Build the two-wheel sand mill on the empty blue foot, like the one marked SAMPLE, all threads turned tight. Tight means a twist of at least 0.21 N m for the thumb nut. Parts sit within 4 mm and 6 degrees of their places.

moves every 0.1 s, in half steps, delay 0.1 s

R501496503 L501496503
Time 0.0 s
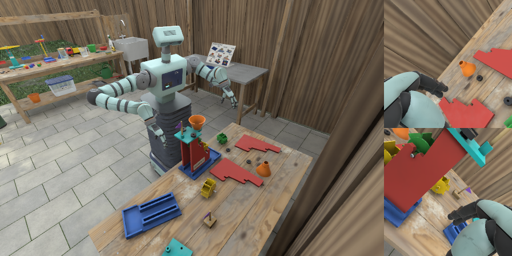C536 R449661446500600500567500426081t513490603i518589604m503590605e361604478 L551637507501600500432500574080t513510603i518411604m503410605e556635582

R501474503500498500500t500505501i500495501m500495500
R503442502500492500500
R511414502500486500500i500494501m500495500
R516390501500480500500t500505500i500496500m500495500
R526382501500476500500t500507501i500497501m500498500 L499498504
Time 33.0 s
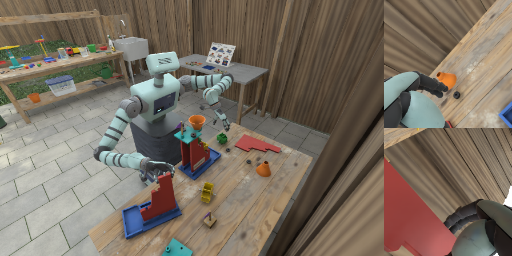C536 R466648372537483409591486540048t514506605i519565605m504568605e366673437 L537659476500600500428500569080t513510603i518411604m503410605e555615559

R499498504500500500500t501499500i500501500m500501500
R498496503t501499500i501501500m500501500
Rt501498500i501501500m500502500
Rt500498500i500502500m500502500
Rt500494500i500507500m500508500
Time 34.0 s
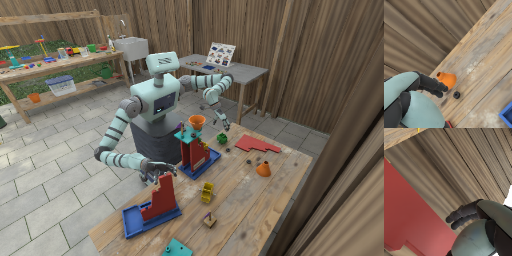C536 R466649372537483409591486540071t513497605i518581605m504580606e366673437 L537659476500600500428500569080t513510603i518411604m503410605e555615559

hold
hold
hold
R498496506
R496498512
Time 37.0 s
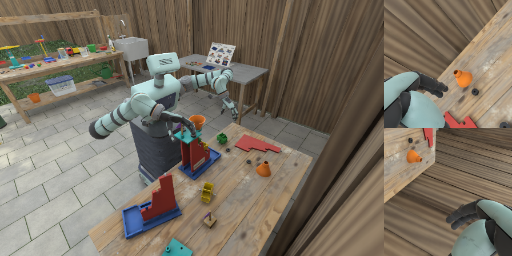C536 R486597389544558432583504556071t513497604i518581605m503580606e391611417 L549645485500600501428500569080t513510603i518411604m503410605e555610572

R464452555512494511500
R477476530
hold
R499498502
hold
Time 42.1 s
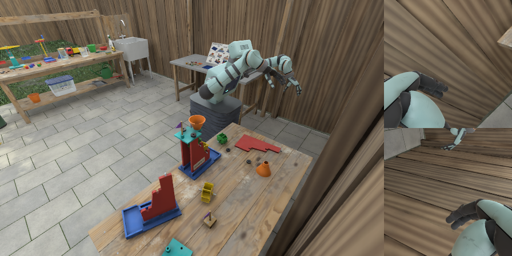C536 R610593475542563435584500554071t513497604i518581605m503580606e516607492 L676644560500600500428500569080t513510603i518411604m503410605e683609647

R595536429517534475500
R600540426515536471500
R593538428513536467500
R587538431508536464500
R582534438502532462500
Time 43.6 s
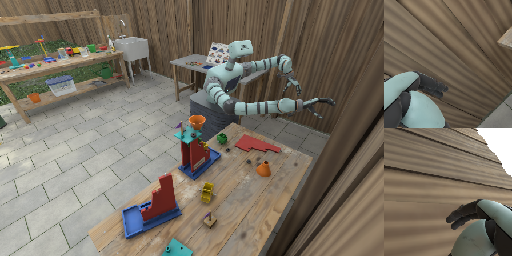C536 R668622454576527441561437548071t513497604i518581605m503580606e551628492 L676644559500600500428500569080t513510603i518411604m503410605e683609647

R499580558497452529500e513430509
R489588555501456537500e523444513
R478592550504460544500
R467592545506466548500
R460590540506470551500
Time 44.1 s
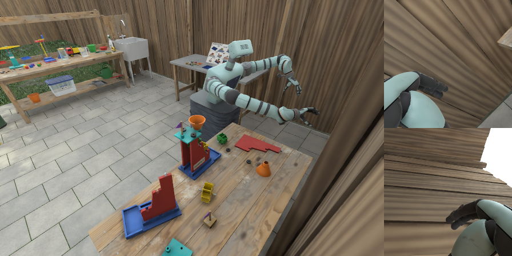C536 R665648469579555473555455571071t513497604i518581605m503580606e554614494 L676644559500600500428500569080t513510603i518411604m503410605e683609647

R453588536510474553500
R448584530509480555500
R442578528507484556500
R437572525509488557500
R434566522511490558500e524510511
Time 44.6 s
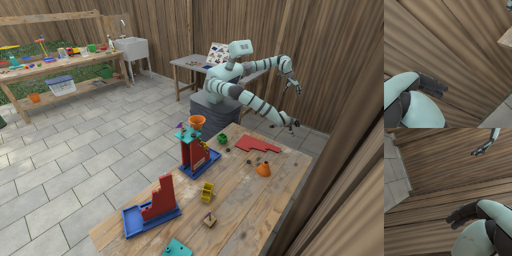C536 R649672478546589492558477578071t513497604i518581605m503580606e560610497 L676644559500600500428500569080t513510603i518411604m503410605e683609647

R430558520509494557500e519522501
R429554519509496557500e515522503
R434550518507498553500e519526504
R458564512502500536500e522542503
R485570504
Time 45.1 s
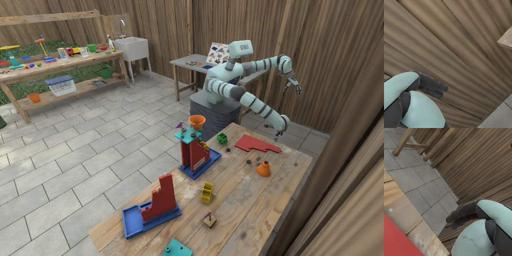C536 R632690483501600500561499579071t513497604i518581605m503580606e563615497 L676644559500600500428500569080t513510603i518411604m503410605e683609647

R496548502501500503500
hold
hold
hold
hold
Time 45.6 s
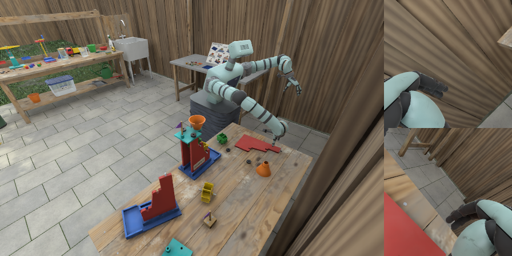C536 R632696483500600500561500579071t513497604i518581605m503580606e564620497 L676644560500600500428500569080t513510603i518411604m503410605e683609647

hold
R497498501
hold
hold
hold
R498512503
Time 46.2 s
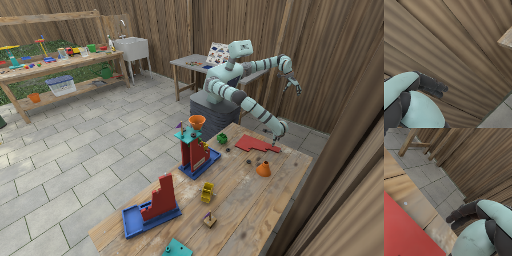C536 R632697482500600500561500579071t513497604i518581605m503580606e564620497 L676644559500600500428500569080t513510603i518411604m503410605e683609647

R497530505
R495542504
R495548504
R498542503
R498530503
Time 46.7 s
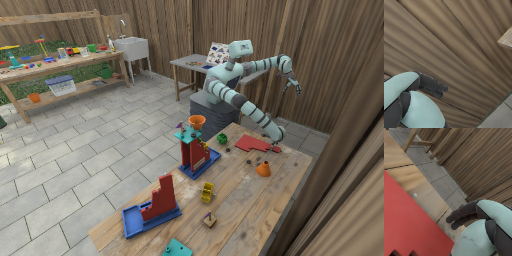C536 R631708483500600500561500579071t513497604i518581605m503580606e566629498 L676644559500600500428500569080t513510603i518411604m503410605e683609647

R498514503
R498502503
hold
Rt500505501i500495501m500498500
Rt500507501i500493501m500495500
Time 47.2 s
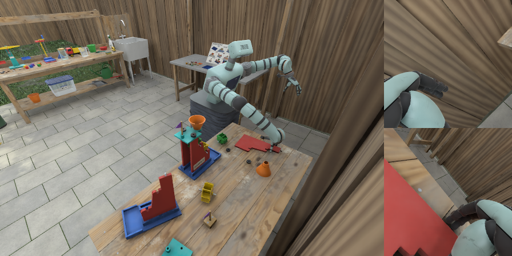C536 R631710483500600500561499579068t513499605i518579605m504580605e566631498 L676644560500600500428500569080t513510603i518411604m503410605e683609647

Rt500506500i500494500
Ri500496500m500495500
Rt500503500i500496500m500495500
Rt499505500i500495500m500495500
Rm500495500
Rt500505500i500496500m500495500
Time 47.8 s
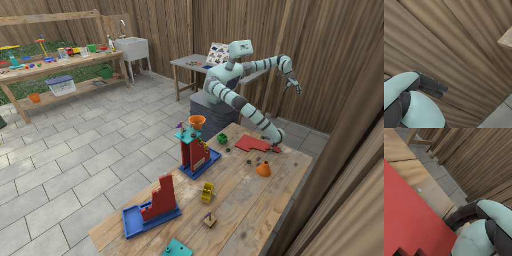C536 R631710483500600500561500579056t513505605i518572605m504575605e566631498 L676644560500600500428500569080t513510603i518411604m503410605e683609647

Rt500505500i500495500m500495500
Rm500495500
Rt500499500i500495500m500495500
Rt500506500i500497500m500499500
Rt501520498i500489499m500495499
Rt502533493i500481497m500491498
Rt503535492i499478496m500489498
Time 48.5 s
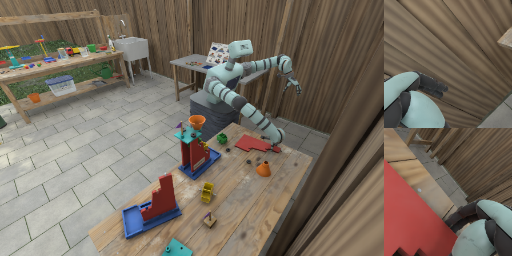C536 R631710483500600500561500579047t513510604i518569605m503570605e566631498 L676644559500600500428500569080t513510603i518411604m503410605e683609647

Rt503535491i499476495m500487498
Rm500486497
Rt503535490
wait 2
R494492501498500496500
R493484503495500494500
R494472508492500490500
R495462514490498486500
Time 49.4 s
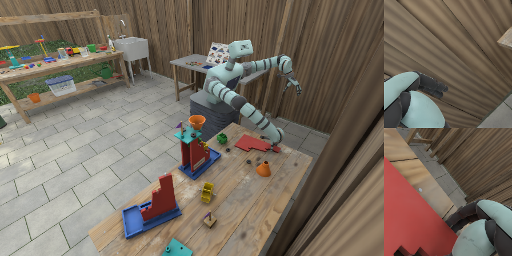C536 R631708483503600498561500579047t513510605i517569605m503569605e562626496 L676644559500600501428500569080t513510603i518411604m503410605e683609647

R495456518489494485500
R495456521489492485500
R496458527490490483500
R496458531488488482500
R492458533489486480500
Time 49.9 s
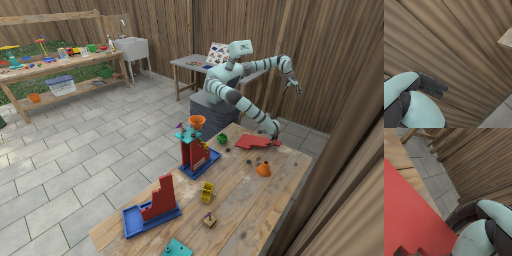C536 R631698488519597488555500584047t513510605i517569605m503569605e552614493 L676644559500600500428500569080t513510603i518411604m503410605e683609647

R489456536489484480500
R487454537490484479500
R482454536489484478500
R478452538490484476500
R474452541491482474500
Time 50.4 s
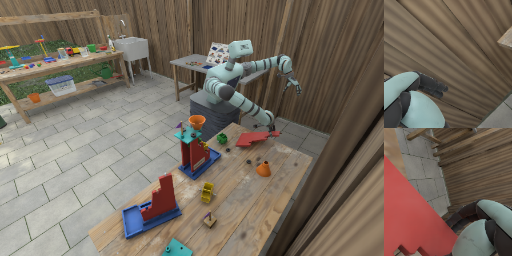C536 R628686497541589481542500591047t513510605i517569605m503569605e539607492 L676644559500600500428500569080t513510603i518411604m503410605e683609647

R470454540489482473500
R466454539490480472500
R461456539493480471500
R458458536493480471500
R454460531494480469500
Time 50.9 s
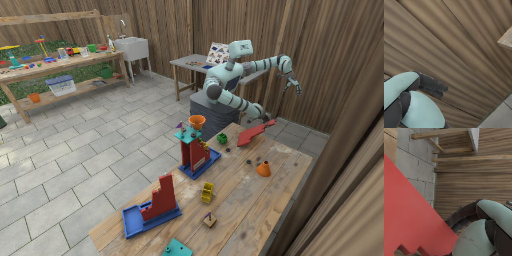C536 R620673508566573482526500597047t513510605i517569605m503569605e519608492 L676644559500600500428500569080t513510603i518411604m503410605e683609647

R449464528494480469500t501534490
R446468526496480468500
R442470523497480469500
R440472520499480470500
R441474515500478468500
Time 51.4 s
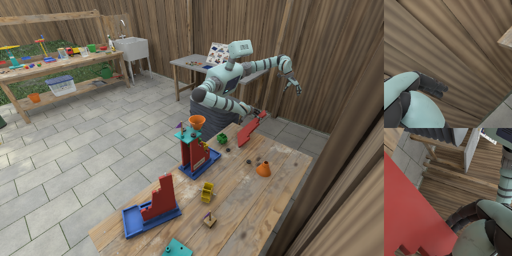C536 R605663516588547495506500600047t513510604i517569605m503569605e498613497 L676644559500600500428500569080t513510603i518411604m503410605e683609647

R440476510500480468500
R441478505502480470500
R441478501503480471500
R445476496505482472500
R447474492505484472500
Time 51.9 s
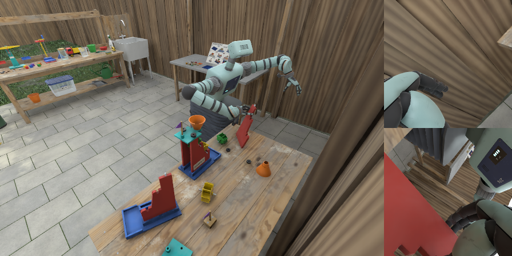C536 R590657518597523510490500599047t513510604i517569605m503569605e487610504 L676644559500600500428500569080t513510603i518411604m503410605e683609646

R448474491504484473500t500535490m501487497
R455476491503486478500
R464480492504488483500
R476486496504492488500
R485490497501496491500
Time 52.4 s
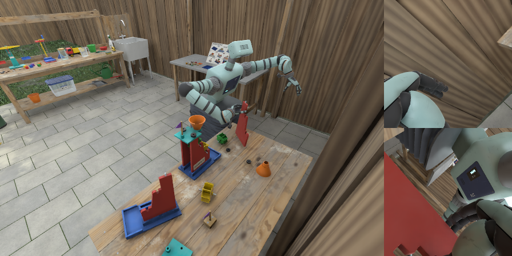C536 R578651516597502523477500597047t514510604i517569605m504569605e484609507 L676644559500600500428500569080t513510603i518411604m503410605e683609646

R494492498
hold
hold
hold
Rt499535490i500476495
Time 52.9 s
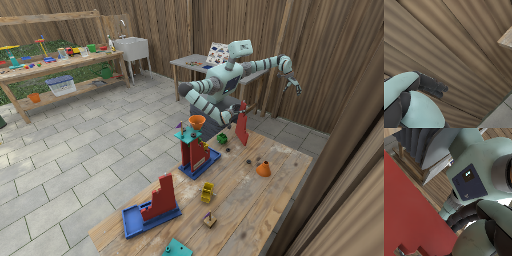C536 R577650515597500524476500597047t514510604i517569605m504569605e484609507 L676644559500600501428500569080t513510603i518411604m503410605e683609646

hold
R499496504
hold
hold
R501496503
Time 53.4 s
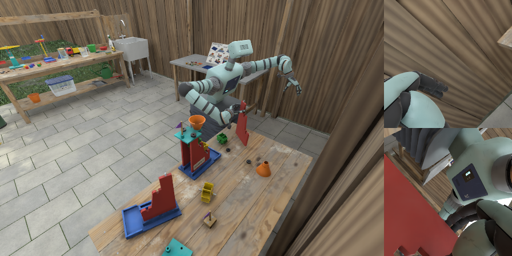C536 R577650515597500524476500597047t513510604i518569605m504569605e483609507 L676644559500600501428500569080t513510603i518411604m503410605e683609646

hold
hold
R501490498
R502480494498502499500
R504464488498506499500
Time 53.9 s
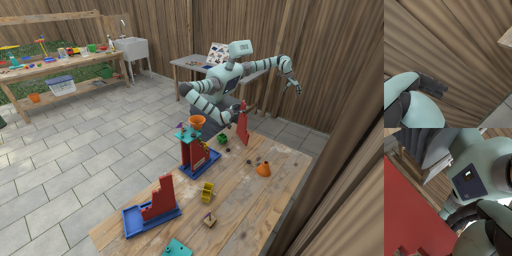C536 R577649514597500523477500597047t513510604i518569605m504569605e483608507 L676644559500600501428500569080t513510603i518411604m503410605e683609646

R505452479498508499500
R508440471499512497500
R509430465499516497500
R511422464499518497500
R509420462501518496500e489498512
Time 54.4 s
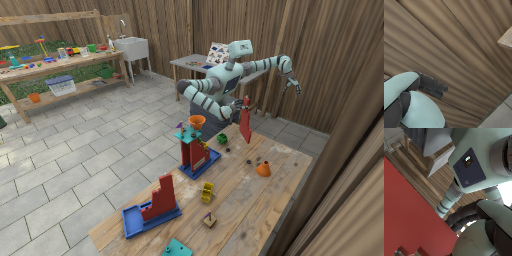C536 R580632505599499511489500599047t513510604i518569605m504569605e480605512 L676644559500600501428500569080t513510603i518411604m503410605e683609646

R510420461501518496500
R510420461501520496500
R512420462501520496500
R511420464501520496500
R509420462499520497500
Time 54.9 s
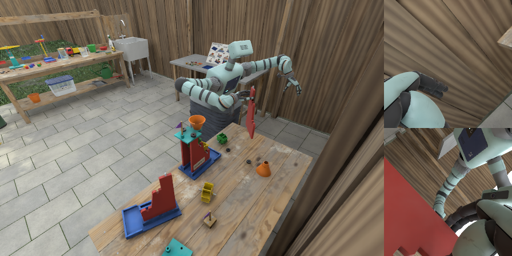C536 R583613494600496495505499600047t512510604i518569605m504569605e478604514 L676644559500600501428500569080t513510603i518411604m503410605e683610646

R509420462499520497500
R512420462499520494500
R512420462499520494500
R512420462499518497500
R512420462499518497500
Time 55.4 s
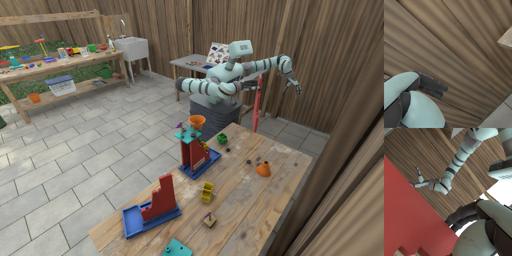C536 R586590480597493476524499597047t512510604i518569605m504569605e481603512 L676644559500600501428500569080t513510603i518411604m503410605e683610646

R512420462501520496500
R511420464499520494500
R509424465498518496500
R510430468499514497500
R507444476499510497500t502534491e536496476
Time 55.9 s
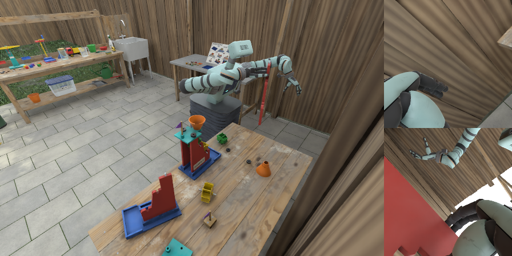C536 R589571470592491461539498592047t512510604i518569605m504569605e489604505 L676644559500600501428500569080t513510603i518411604m503410605e683610646

R505458482499508497500
R503470492498504499500
R501484498
R500492500
hold
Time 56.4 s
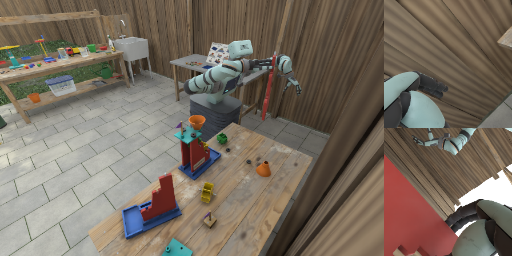C536 R590564465590490457543497590047t513510604i518569605m504569605e493603503 L676644559500600501428500569080t513510603i518411604m503410605e683609646

hold
hold
hold
hold
R501496506
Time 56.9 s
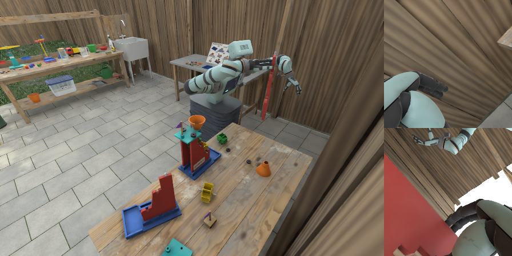C536 R590564465590490457543497590047t513510604i518569605m504569605e493603503 L676644559500600501428500569080t513510603i518411604m503410605e683609646

hold
hold
hold
B499498500
R499494504 B498493500
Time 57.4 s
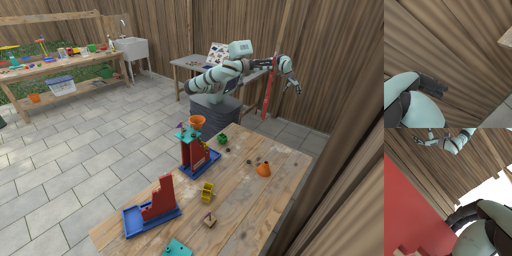C536 R590564465590490457543497590047t513510604i518569605m504569605e492603502 L676644559500600500428500569080t513510603i518411604m503410605e683609646

B495486500
B492478500
B490470500
B488463500
B486457500
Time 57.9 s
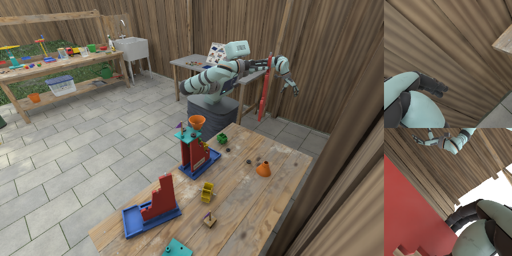C536 R577563459590490457543498590047t513510604i518569605m504569605e480603496 L664644553500600500428500569080t513510603i518411604m503410605e670609640

B484452500
B482447500
B480443501
B479439501
B478436500
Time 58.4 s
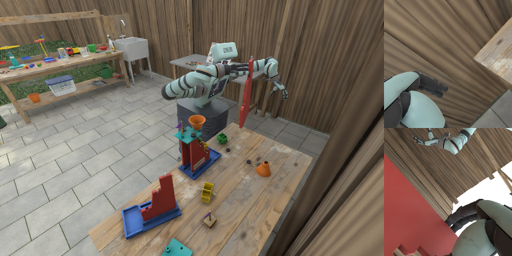C536 R553563446590490458542497591047t513510604i518569605m504569605e452603481 L639644540500600500428500569080t513510603i518411604m503410605e642609626

B478435500
B478434500
B478434500
B478435500
B478437500
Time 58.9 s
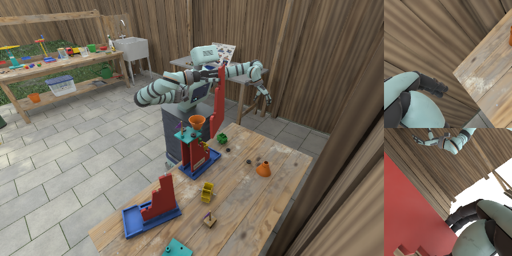C536 R518564428590490458542497591047t513510604i518569605m504569605e418603463 L605644522500600501428500569080t513510603i518411604m503410605e608609608

B479440500
B481444500
R503496507t500535491 B482448500
B484453500
B486459500
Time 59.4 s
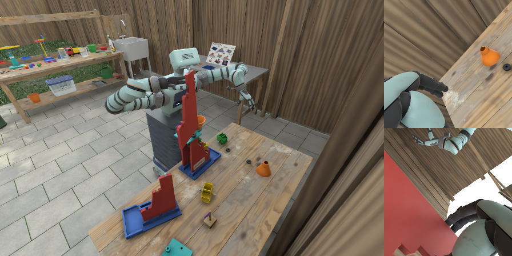C536 R489564413590490458542497591047t513510604i518569605m504569605e390603449 L575644507500600501428500569080t513510603i518411604m503410605e580609593

B489466500
B491472500
B493479500
B495487501
hold
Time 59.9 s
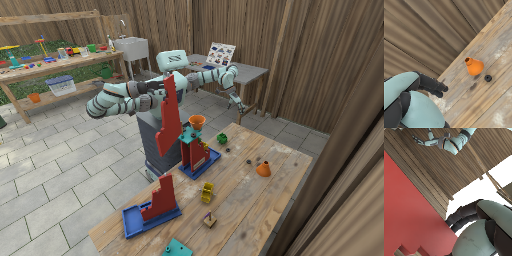C536 R474564405590490458542497591047t513509605i518569605m504569605e377603442 L560644499500600501428500569080t513510603i518411604m503410605e567610587

hold
hold
hold
hold
hold
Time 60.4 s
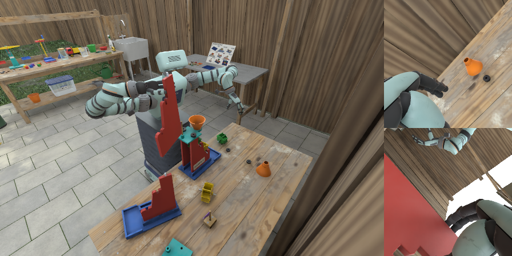C536 R474564405590490458542497591047t513509605i518569605m504569605e376603442 L560644499500600501428500569080t513510603i518411604m503410605e566609586

hold
hold
hold
hold
R498492503
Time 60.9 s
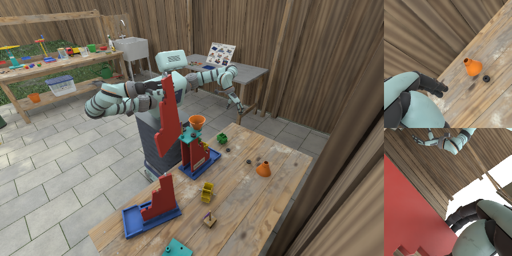C536 R474564405590490458542497591047t513509605i518569605m504569605e376603442 L560644499500600501427500569080t513510603i518411604m503410605e566609586

R494490501500502500500
R491498499498506499500
R488510496498510499500
R485530494499514497500
R481550492499518497500
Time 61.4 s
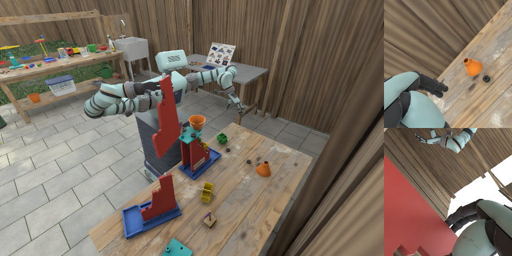C536 R472565403588489453547497588047t513509605i518569605m504569605e372603445 L560644499500600501427500569080t513510603i518411604m503410605e566609586

R478566490501520498500
R476576489501520498500
R476580489499520497500
R476582489498520499500
R479582488500520500500
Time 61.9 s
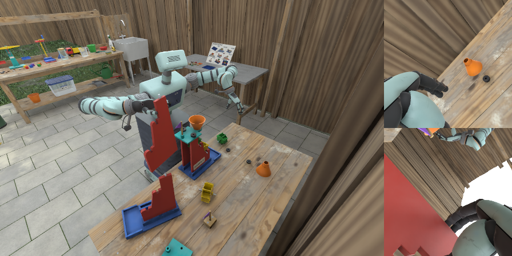C536 R465588398575487435565495576047t513509605i518569605m504569605e360603455 L560644499500600500427500569080t513510603i518411604m503410605e566609586

R479580488501520498500
R479580488499520497500
R478580490499522497500e485530504
R479580488499522497500
R479580488500520500500
